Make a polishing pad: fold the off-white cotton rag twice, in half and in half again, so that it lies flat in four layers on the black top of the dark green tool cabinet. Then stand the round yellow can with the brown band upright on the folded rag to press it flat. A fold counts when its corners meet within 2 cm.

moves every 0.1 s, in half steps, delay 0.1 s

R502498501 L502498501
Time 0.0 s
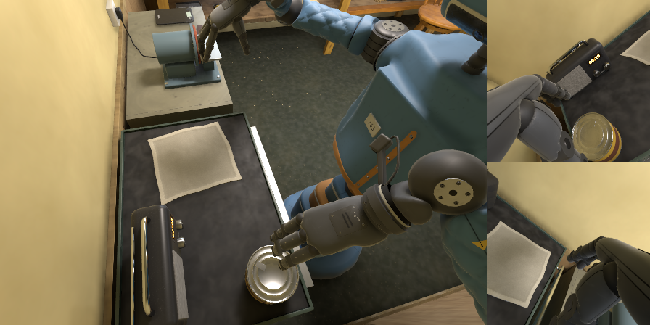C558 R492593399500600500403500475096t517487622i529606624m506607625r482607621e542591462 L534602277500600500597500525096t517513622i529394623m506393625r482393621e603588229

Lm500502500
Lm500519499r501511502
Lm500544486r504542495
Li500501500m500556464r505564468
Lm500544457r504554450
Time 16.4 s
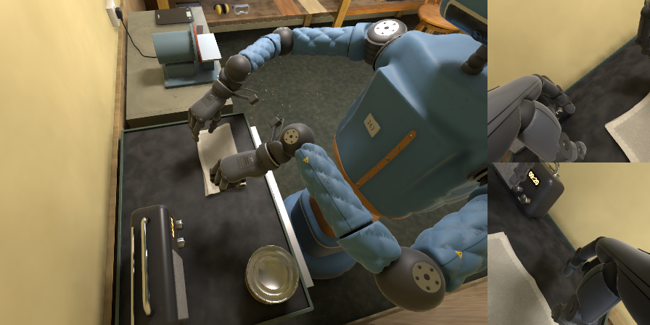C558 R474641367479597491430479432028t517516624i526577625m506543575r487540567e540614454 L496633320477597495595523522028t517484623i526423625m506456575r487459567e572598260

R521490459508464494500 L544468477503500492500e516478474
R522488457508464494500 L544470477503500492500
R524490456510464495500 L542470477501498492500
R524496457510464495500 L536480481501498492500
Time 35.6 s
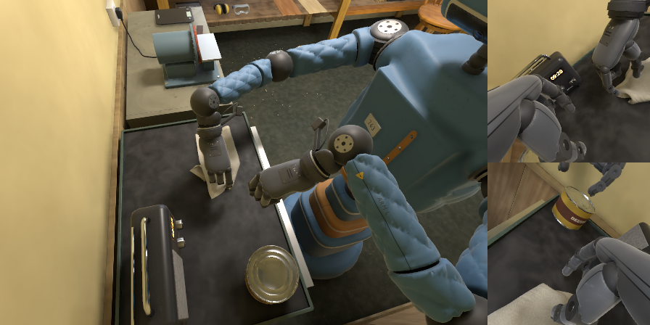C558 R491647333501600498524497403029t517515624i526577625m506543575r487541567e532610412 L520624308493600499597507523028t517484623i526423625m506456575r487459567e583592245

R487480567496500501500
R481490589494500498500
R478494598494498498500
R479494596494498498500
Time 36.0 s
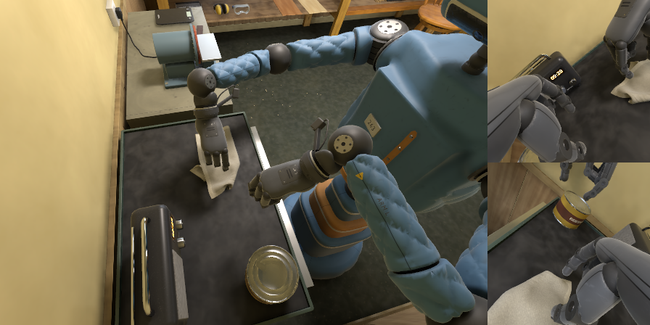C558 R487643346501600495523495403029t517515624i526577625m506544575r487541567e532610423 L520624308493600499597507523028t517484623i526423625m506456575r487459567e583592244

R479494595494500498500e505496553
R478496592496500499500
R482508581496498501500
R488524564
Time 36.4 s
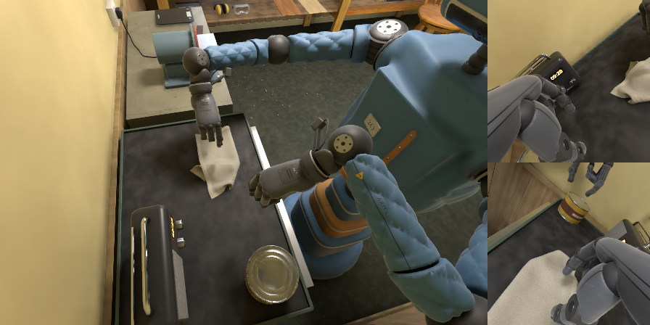C558 R482642367502600491524491403029t517515624i526577625m506544575r487541567e533610436 L520624308493600499597507523028t517484623i526423625m506456575r487459567e583592244

R490538552
R492544542
R495538532
R496530524
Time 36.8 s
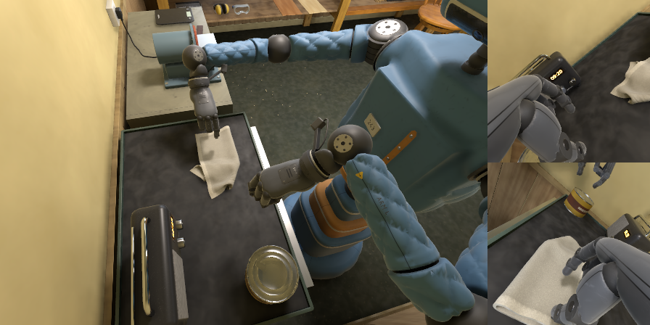C558 R479650379502599489525489404029t517515624i526577625m506544575r487541567e535613440 L520624308493600499597507523028t517484623i526423625m506456575r487459567e583592244

R500514513
hold
hold
hold
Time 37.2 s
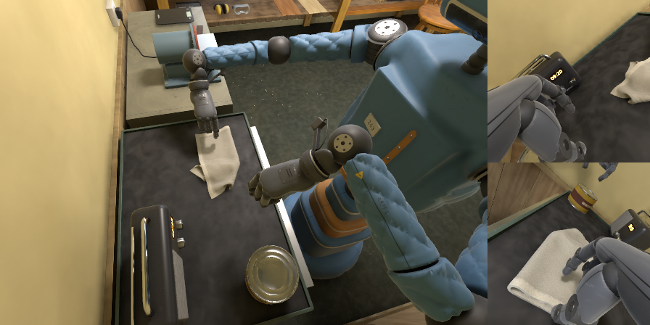C558 R478654382502599489525489404029t517515624i526577625m506544575r487541567e536615441 L520624308493600499597507523028t517484623i526423625m506456575r487459567e583592245

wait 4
R505504498
R505514498501500498500
R504520499
R504520499
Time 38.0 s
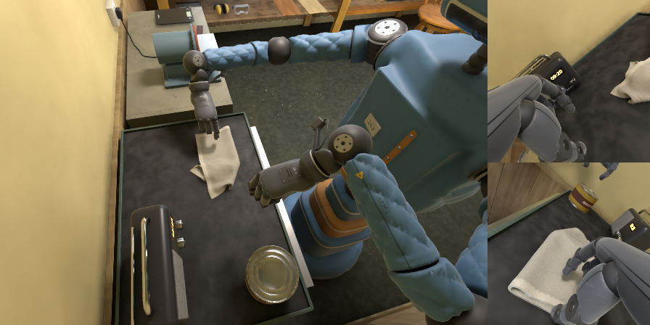C558 R478656382503599490525489404029t517515624i526577625m506544575r487541567e536616441 L520624308493600499597507523028t517484623i526423625m506456575r487459567e583592245

R504516499
R504514499
R504510499
R503506499
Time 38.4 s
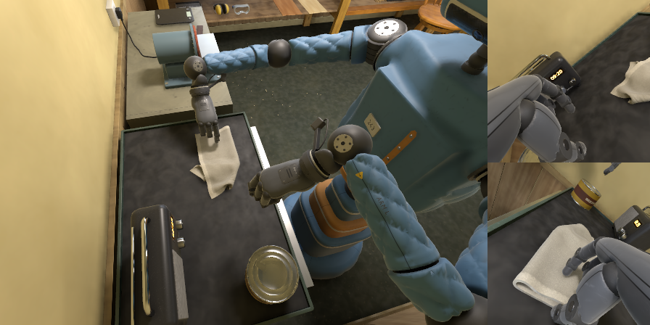C558 R478660382503599490525489404029t517515624i526577625m506544575r487541567e536618440 L520624308493600499597507523028t517484623i526423625m506456575r487459567e583592245

Rt500501500
hold
hold
R504506501t500506500i500494500
hold
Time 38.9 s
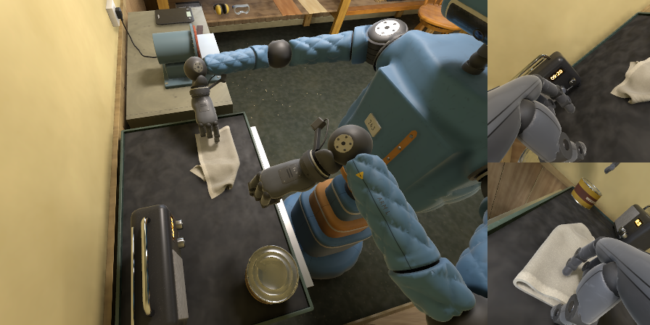C558 R478660382503599490525490404029t517515624i526577625m506543575r487541567e536617440 L520624308493600499597507523028t517484623i526423625m506456575r487459567e583592245

hold
Ri500494500
Rt500506500i500494500
Ri500493500
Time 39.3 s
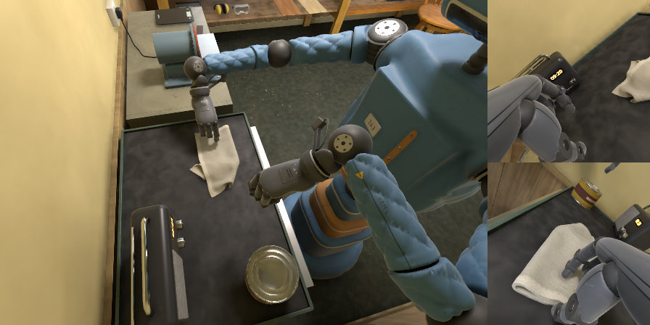C558 R478660382503599490525490404024t517517624i526572625m506544575r487541567e536617440 L520624308493600499597507523028t517484623i526423625m506456575r487459567e583592245

Ri500493500
Rt500507499i499493499
Ri499492499
R505504498t500507499i499493499
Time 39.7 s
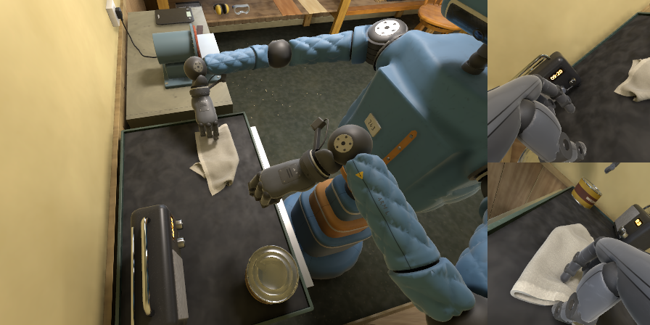C558 R478660382503599490525490404019t517519624i525564626m506544575r487541567e536617440 L520624308493600499597507523028t517484623i526423625m506456575r487459567e583592245

R504504499
Rt500505500i500495500
R504504501i500495500
Rt500504500i500495500
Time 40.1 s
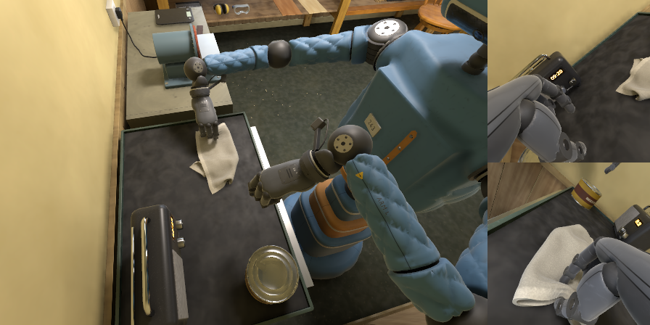C558 R478661382503599490525489404010t517525623i525559625m506544575r487541567e536618440 L520624308493600499597507523028t517484623i526423625m506456575r487459567e583592245

Rt500505500i499493499
R503506503t500505500i500496499
Rt500505500i500499499
Rt500506500
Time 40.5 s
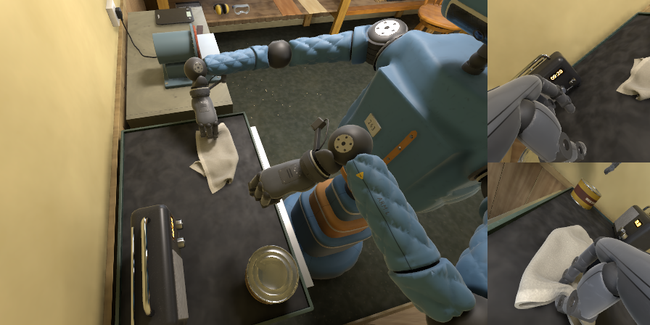C558 R479661382503599489525489404004t517529624i524555626m506544575r487541567e536618440 L520624308493600499597507523028t517484623i526423625m506456575r487459567e583592245

Rt500507500
Rt500507500
Rt500508500
Rt500509499
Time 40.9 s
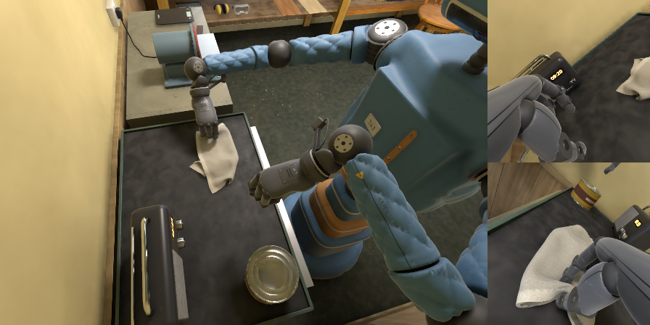C558 R478661382503599489525489404002t517532625i524557625m506544575r487541567e536618440 L520624308493600499597507523028t517484623i526423625m506456575r487459567e583592245

Rt500510499
hold
Rt501509497i499493498m500500499r500500499
Rt502514495i499487496m500500497r500500497
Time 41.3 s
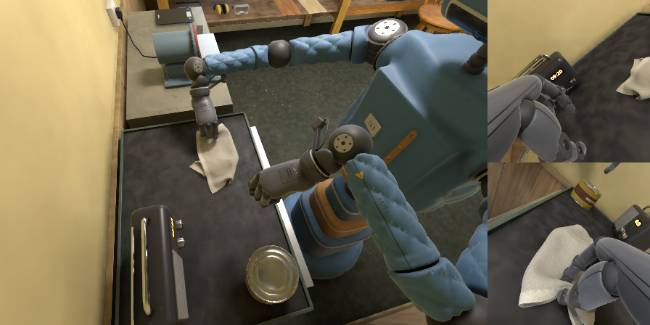C558 R478661382503599490525489404000t516536625i524558625m506543575r487541567e536618440 L520624308493600499597507523028t517484623i526423625m506456575r487459567e583592245

Rt503517494i499483494
Rm500500497r500500497
Rm500500497r500500497
Rm500500497r500500497
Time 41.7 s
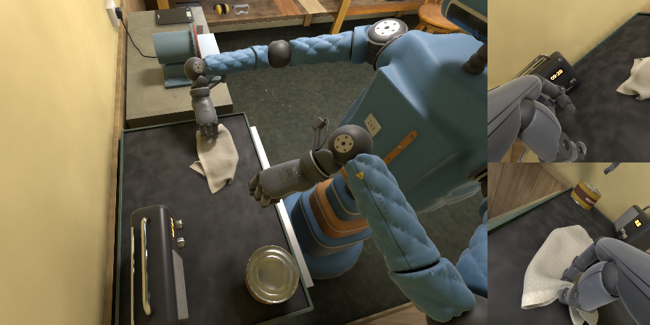C558 R478661382503599489525489404000t515538624i524556625m506544572r487541564e536618440 L520624308493600499597507523028t517484623i526423625m506456575r487459567e583592245

Rm500500497r500500497
Rm500500497r500500497
Rt503517494m500500497
Rm500500497r500501497
Rm500500497
R504496501r500501498
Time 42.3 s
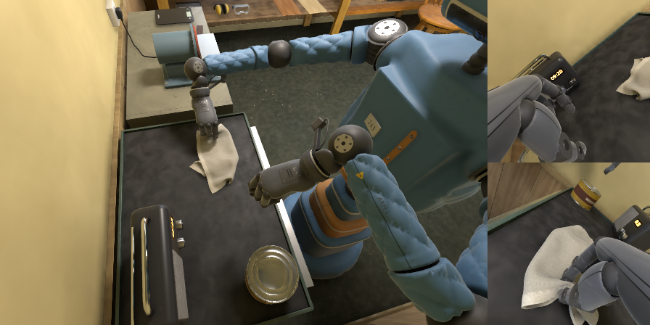C558 R478661382503599489525489404000t515538624i524556625m506544566r487541559e536618440 L520624308493600499597507523028t517484623i526423625m506456575r487459567e583592245

R503476497m500501498r500501499
R505456493r500501499
R506440489
R508438490
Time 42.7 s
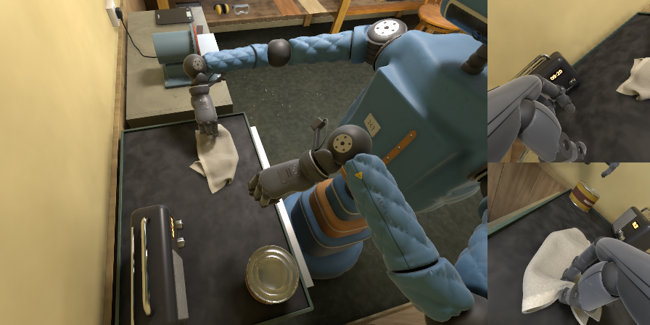C558 R479656381503599490525489404000t515538624i524556625m506544564r487542557e536616440 L520624308493600499597507523028t517484623i526423625m506456575r487459567e583592245

R505446491
R504464495
R503482497
hold
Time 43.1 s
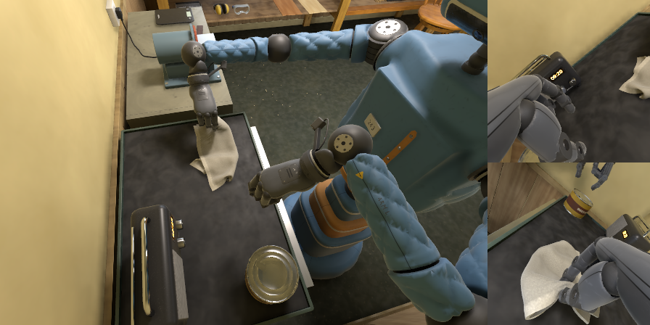C558 R479646379503599490525489404000t515538624i524556625m506545564r486543557e535612440 L520624308493600499597507523028t517484623i526423625m506456575r487459567e583592245

hold
hold
R506480494
R508458484502500501500
R511436476504500501500
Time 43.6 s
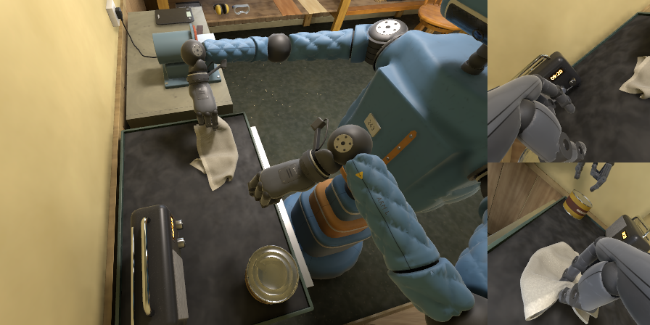C558 R479644379503599490525489404000t515538624i524556625m506545564r486543557e535612440 L520624308493600499597507523028t517484623i526423625m506456575r487459567e583592244

R513426471504500501500
R511418468504500501500
R512418466504500501500e487450470
R513418464
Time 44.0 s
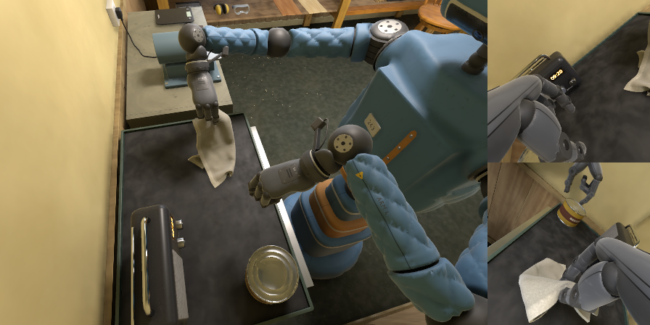C558 R481629373502600493525492403000t515538624i524556625m506545564r486543557e533605436 L520624308493600499597507523028t517484623i526423625m506456575r487459567e583592244

R514420460504500501500
R515422457
R516424455504500501500
R515426457
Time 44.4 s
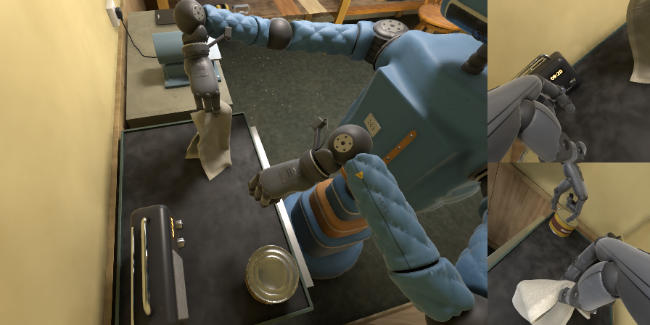C558 R483612364502600495525495403000t515538624i524556625m506545564r486543557e531594429 L520624308493600499597507523028t517484623i526423625m506456575r487459567e583592245

R515428459502500501500
R514440467502500501500
R511458476501500503500
R506478489
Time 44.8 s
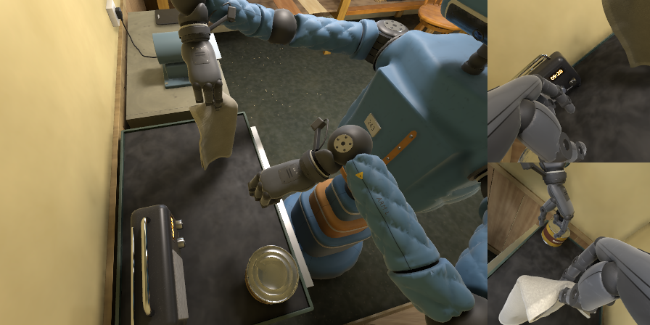C558 R486598355501600497524497403000t515538624i524556625m506545564r486543557e531584419 L520624308493600499597507523028t517484623i526423625m506456575r487459567e583592245

hold
hold
hold
hold
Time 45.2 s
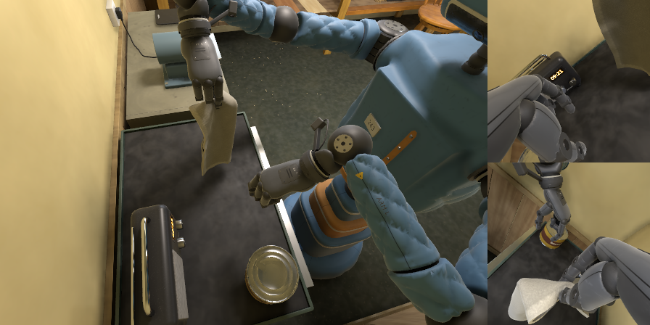C558 R486595354500600497525497403000t515538624i524556625m506545564r486543557e531582417 L520624308493600499597507523028t517484623i526423625m506456575r487459567e583592245

hold
hold
R505498504
hold
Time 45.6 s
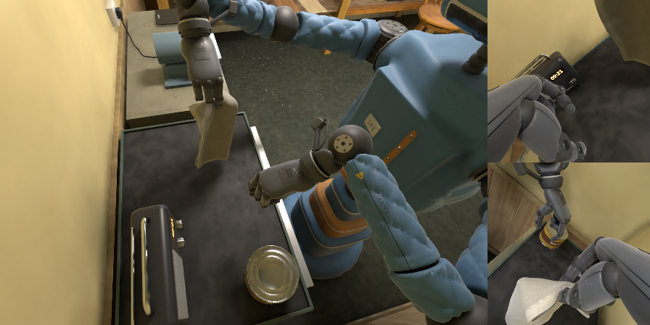C558 R486595354500600497525497403000t515538624i524556625m506545564r486543557e531582417 L520624308493600499597507523028t517484623i526423625m506456575r487459567e583592244

R504498501
hold
hold
hold
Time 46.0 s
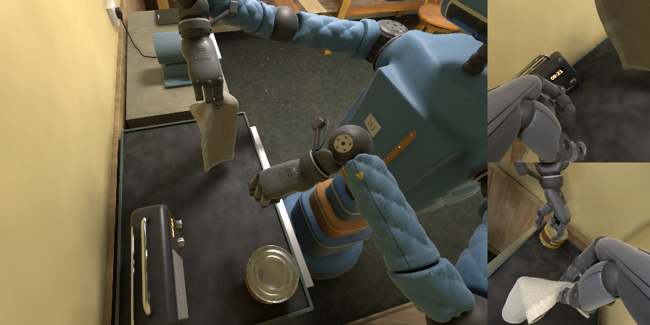C558 R486595354500600497525497403000t515538624i524556625m506545564r486543557e531582418 L520624308493600499597507523028t517484623i526423625m506456575r487459567e583592244

hold
hold
hold
hold
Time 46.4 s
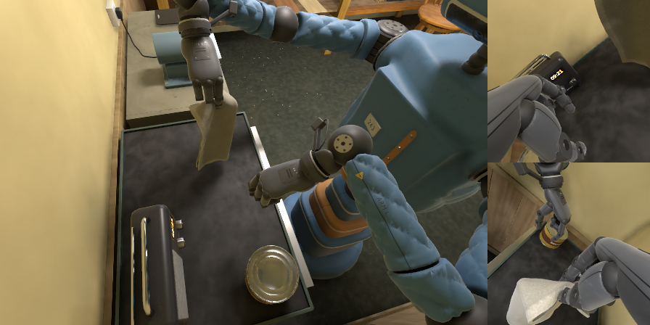C558 R486595354500600497525497403000t515538624i524556625m506545564r486543557e531582418 L520624308493600499597507523028t517484623i526423625m506456575r487459567e583592244

hold
hold
hold
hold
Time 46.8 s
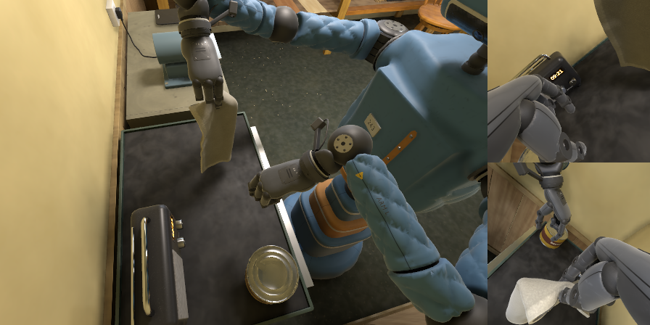C558 R486595354500600497525497403000t515538624i524556625m506545564r486543557e531582418 L520624308493600499597507523028t517484623i526423625m506456575r487459567e583592244

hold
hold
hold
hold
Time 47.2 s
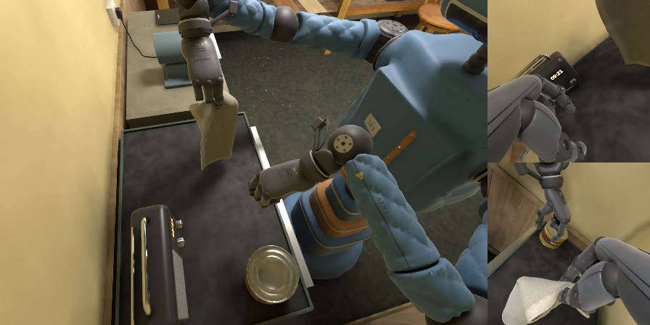C558 R486595354500600497525497403000t515538624i524556625m506545564r486543557e531582418 L520624308493600499597507523028t517484623i526423625m506456575r487459567e583592245

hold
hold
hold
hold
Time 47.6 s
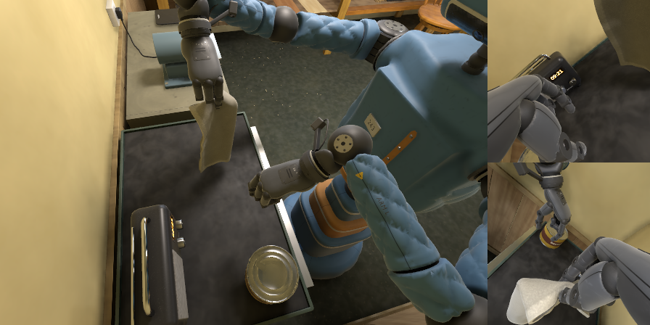C558 R486595354500600497525497403000t515538624i524556625m506545564r486543557e531582418 L520624308493600499597507523028t517484623i526423625m506456575r487459567e583592245

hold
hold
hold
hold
